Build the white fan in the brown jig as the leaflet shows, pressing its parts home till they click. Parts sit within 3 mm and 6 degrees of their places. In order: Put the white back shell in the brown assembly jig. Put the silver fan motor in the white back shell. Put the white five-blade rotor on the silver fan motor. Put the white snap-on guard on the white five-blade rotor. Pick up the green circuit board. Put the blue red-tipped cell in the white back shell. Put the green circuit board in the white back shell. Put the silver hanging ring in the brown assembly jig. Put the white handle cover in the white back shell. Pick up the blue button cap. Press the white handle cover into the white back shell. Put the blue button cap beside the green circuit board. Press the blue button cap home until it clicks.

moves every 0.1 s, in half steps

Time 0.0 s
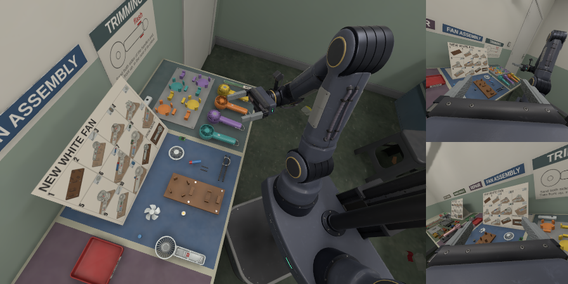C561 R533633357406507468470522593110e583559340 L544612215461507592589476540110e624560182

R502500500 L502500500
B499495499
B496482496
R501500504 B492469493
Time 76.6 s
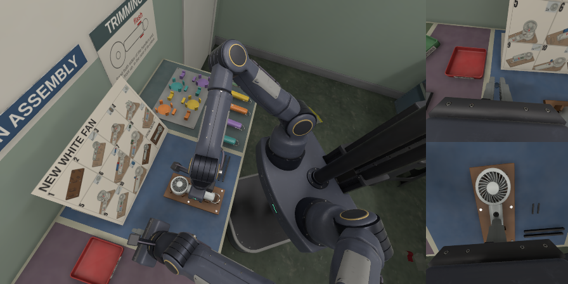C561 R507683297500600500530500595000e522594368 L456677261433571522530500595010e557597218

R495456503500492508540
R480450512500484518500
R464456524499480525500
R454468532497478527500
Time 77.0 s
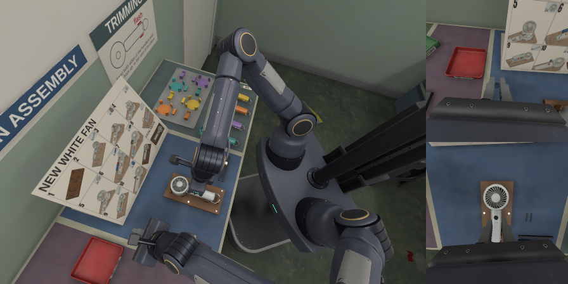C561 R501673301485599498518504598027e527588372 L456677261433571522531500595010e557597218

R448476535497476527500e521486541
R447484538499476527500e518494539
R447488538499476527500
R446492536497476527500
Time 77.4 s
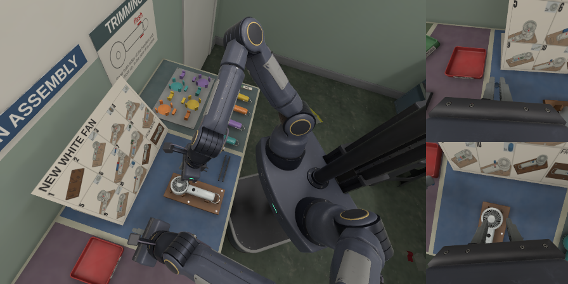C561 R489670309467594493499507600040e532585381 L456677261433571522530500595010e557597218

R446496536497476527500 L507498503500500498500
R445502538500476529500 L524498515496500491500
R448504535499478527500 L545498531494500483500
R448508535497478527500 L568494551493500475500
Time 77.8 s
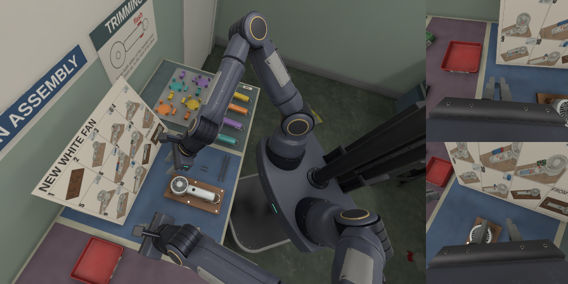C561 R477670316451586485480506598040e536585388 L463676266439577519530500595010e558595219

R448512535497476527500 L583494562490500471500
R450518533498476529500e499524535 L590490569491500475500
R455522530497478527500e495532536 L590490569495500485500
R468520521498482521500e492534530 L584490568500500498500
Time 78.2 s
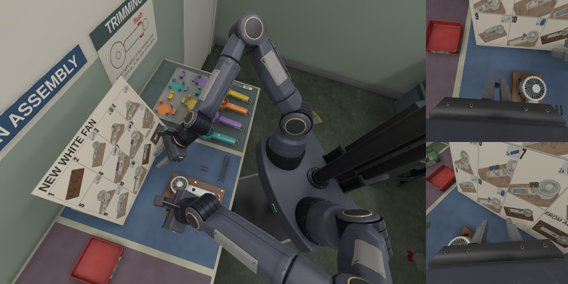C561 R467674323440576475464503593040e537589395 L479675279451586515530500595010e561586227

R479518515499486516500 L582490569504500509500
R489510508500492510500 L567490557505500515500e535440568
L555494548506500519500e531450569
L550496543506500519500e520472547
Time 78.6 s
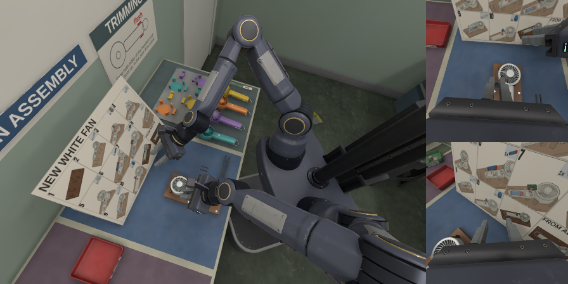C561 R464677325436571470458500591040e536594399 L495673293441579518531501595010e568573240

L545506538508500519500e499498515
L535514531508500519500e478520492
L521512520507500513500
L508508509
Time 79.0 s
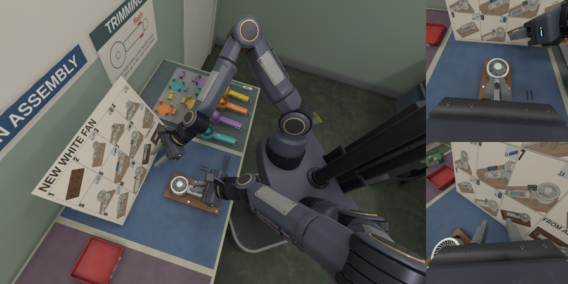C561 R464677325436571470458500591040e536594399 L501675299433571522531500595010e565575241

L502506502
L502504498
L502502498
L502502500
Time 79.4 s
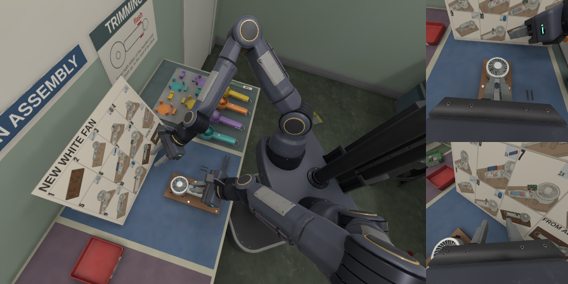C561 R464677325436571470458500591040e536594399 L501676299433571522531500595010e564576240

hold
hold
L502500498
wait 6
L504500499
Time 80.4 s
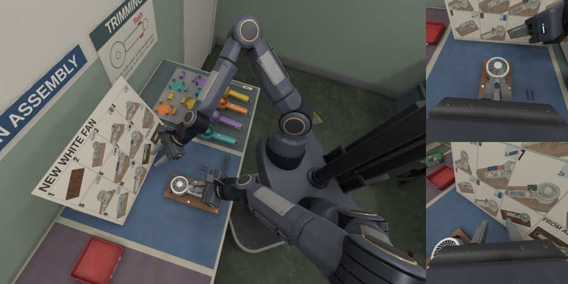C561 R464677325436571470458500591040e536594399 L501677299433571522531500595010e564576240

hold
hold
L500514500500500502500
L498526502501498504500
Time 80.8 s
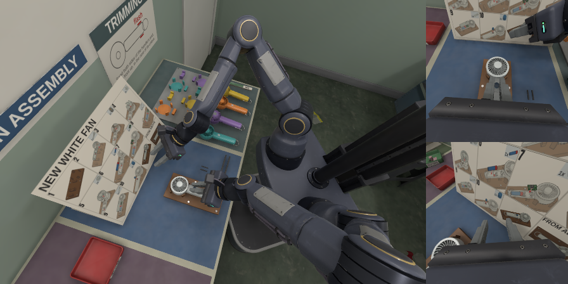C561 R464677325436571470458500591040e536594399 L501678299433571522531500595010e563578240

L498522500
L502508500500500502510
hold
hold
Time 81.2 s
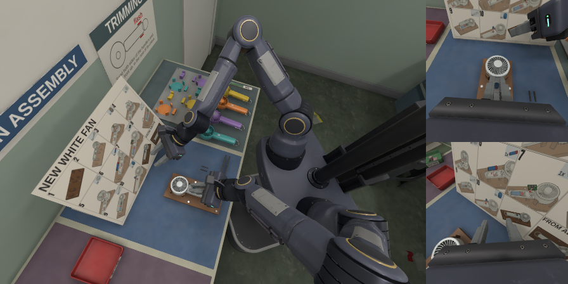C561 R464677325436571470458500591040e536594399 L500680300431569521530500595010e560580239

hold
hold
hold
hold
